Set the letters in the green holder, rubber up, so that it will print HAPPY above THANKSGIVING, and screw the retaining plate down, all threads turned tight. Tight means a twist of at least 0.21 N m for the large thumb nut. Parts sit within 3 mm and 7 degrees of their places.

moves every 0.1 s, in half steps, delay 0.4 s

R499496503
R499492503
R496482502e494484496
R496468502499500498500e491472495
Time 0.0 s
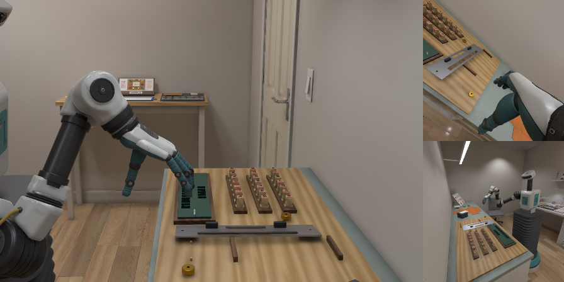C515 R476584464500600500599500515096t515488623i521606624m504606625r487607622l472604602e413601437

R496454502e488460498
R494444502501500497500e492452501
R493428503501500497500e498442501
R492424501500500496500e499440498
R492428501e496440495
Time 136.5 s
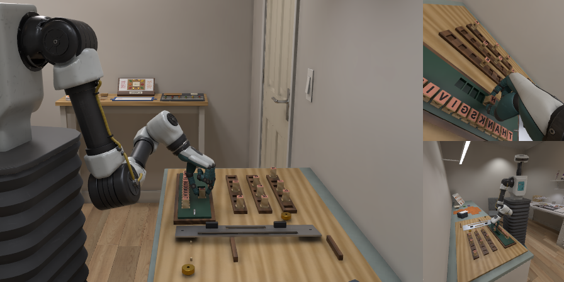C515 R497624570503599489600497505011t515529624i516565625m507545563r490542556l478542551e448595499

R583492569518500501500m500501504r500500502l501499504
R584496571518500501500m500500502
R582496572518500501500m500501502r500500502
R582496572520500500500r500500502
R584496571520500500500r500500502
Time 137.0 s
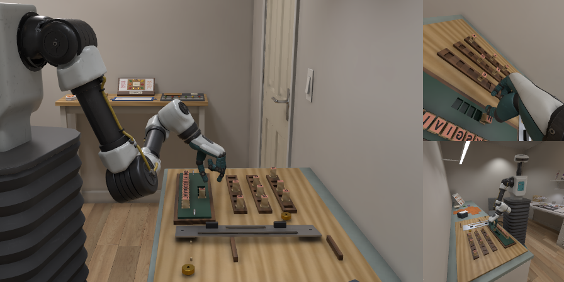C515 R508617580503600498600498504013t515527624i515568626m506543572r490541562l479539558e461590506

R584496571520500502500r500500502
R584496571520498500500
R584496571520498500500
R581498570520500500500
R577496565518500501500
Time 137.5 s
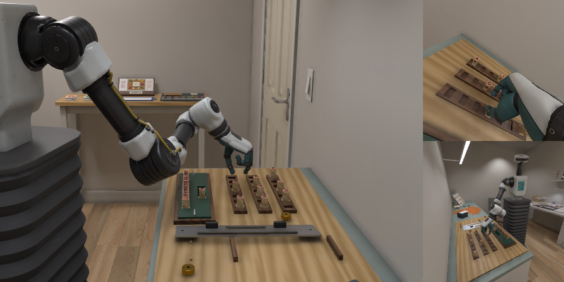C515 R529617598501599513600499504014t515527624i515568626m506544574r490540565l479539559e471583519

R564498556515500500500
R548498543513500499500
R531500528508500499500
R516500517
R505500507502500499500
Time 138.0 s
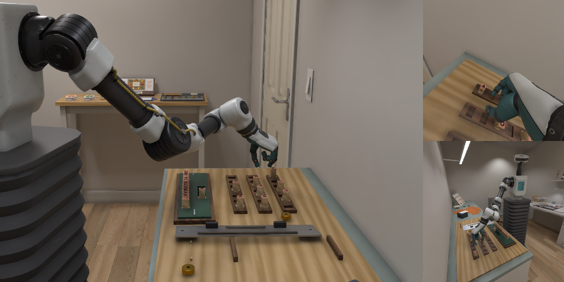C515 R550617615498596527600501505014t515527624i515568626m506544574r490540566l479539559e475571538

hold
hold
hold
hold
hold
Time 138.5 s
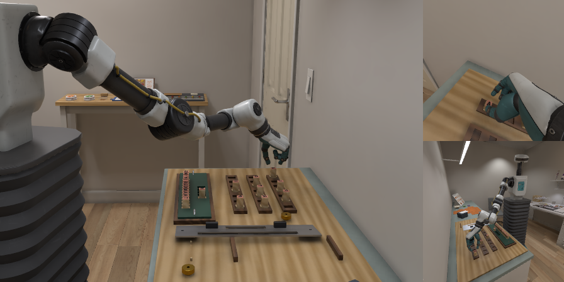C515 R556618621498595532600500505014t515527624i515568626m506544574r490540566l479539559e475566546

hold
hold
R494494496
hold
R496494495
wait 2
R497514497
R497530497
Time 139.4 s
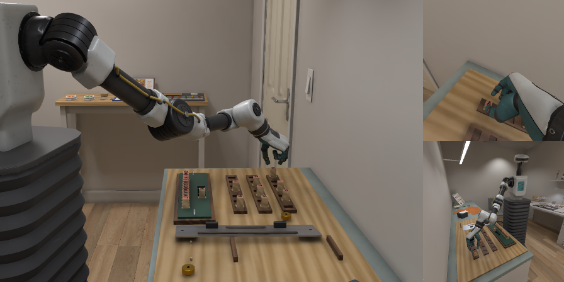C515 R556618621498595532600500505014t515527624i515568626m506544574r490540566l479539559e475566545

R497536497
R497526499
R497512497
hold
hold
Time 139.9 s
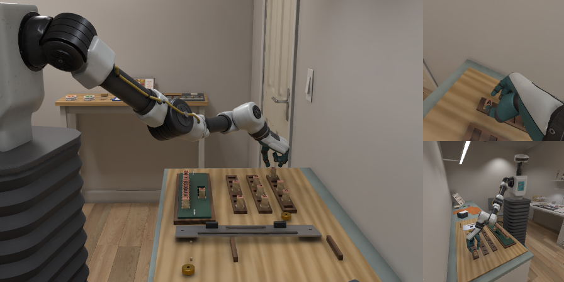C515 R556622620498595532600500505014t515527624i515568626m506544574r490540566l479539559e474565547

Rt500504500i500494500
R497496497
Rt500504500i501493499
Rt500504500i501493499
Rt500501500i501494500
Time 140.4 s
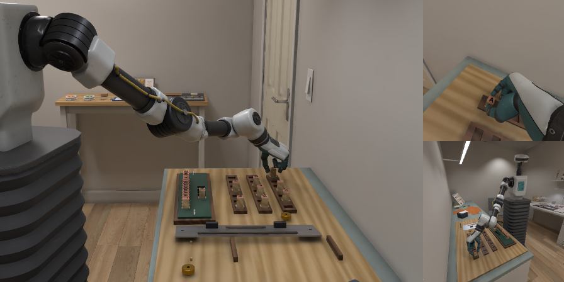C515 R556625620498595532600500505014t515527624i515567626m506544574r490540566l479539559e474565548

Rt500503499i500496499
Rt501509497i501492497m500500497r500500498l500500498
Rt502514496i502489496r500500497
R497494497t501513496m500500497r500500497l501500497
R497482497t501513497i502488496m500500497r500500497
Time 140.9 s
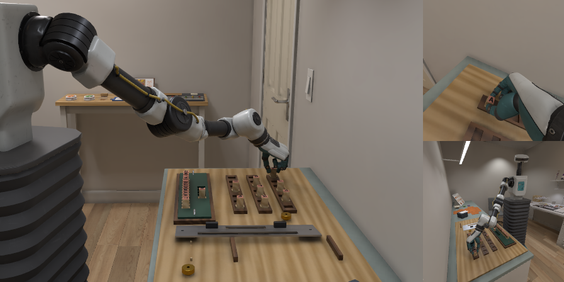C515 R556625620498595532600500505007t515530625i516560626m506544574r490540566l479539559e474565548

R496466495m500500497r500500497l501501498
R492444492m500500497r500500497l500500498
R483430485
R462440470498500501500m500500497r500501497l500500498
R439464458
